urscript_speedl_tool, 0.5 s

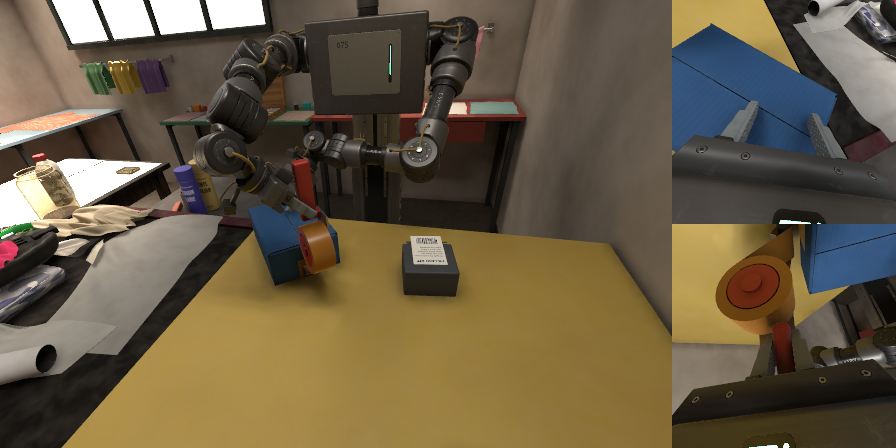R -88 332 573, 61 75 26, -41 1 91, 22. L -199 446 815, -56 62 -55, -70 0 72, 70. Base. Camera 1366, -4 54 84, 100 8 0

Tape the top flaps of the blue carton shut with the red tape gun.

speedl(in_tool([0.000, 0.026, -0.002, 0.00, 0.00, 0.00]), a=5) # right
rq_move(255) # right
speedl(in_tool([0.000, 0.000, 0.000, 0.00, 0.00, 0.00]), a=5) # left
rq_move(93) # left
set_base([0.000, 0.000, 0.000])
